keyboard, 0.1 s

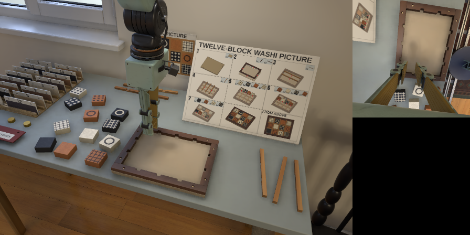R -68 531 657, 0 100 -2, -31 -2 -95, 29. Camera 614, 2 60 80, 100 -3 0

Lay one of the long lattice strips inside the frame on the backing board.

> a5 w28
